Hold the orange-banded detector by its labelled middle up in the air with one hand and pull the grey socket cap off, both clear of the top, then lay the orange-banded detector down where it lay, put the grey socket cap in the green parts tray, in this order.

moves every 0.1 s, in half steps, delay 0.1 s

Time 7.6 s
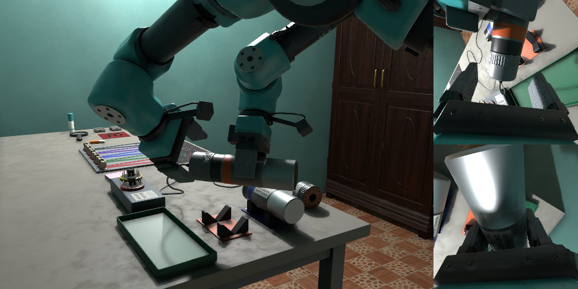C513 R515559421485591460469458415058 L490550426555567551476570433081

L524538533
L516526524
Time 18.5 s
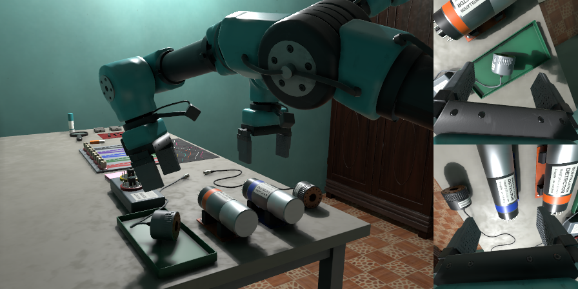C513 R527558456500600500412500452093 L474559423533594493480500402094

hold
hold
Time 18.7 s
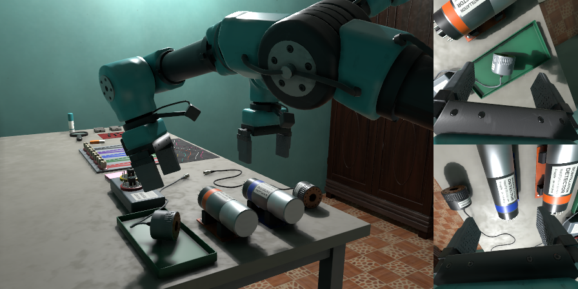C513 R527558456500600500412500452093 L474559423533594493480500402094

hold
hold
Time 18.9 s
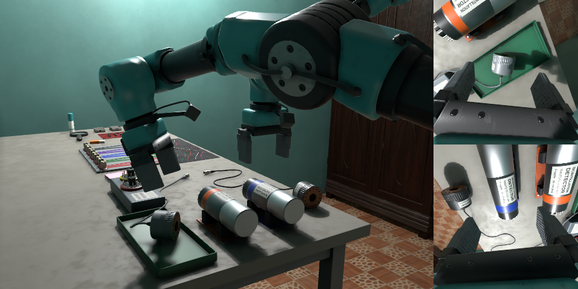C513 R527558456500600500412500452093 L474559423533594493480500402094

done
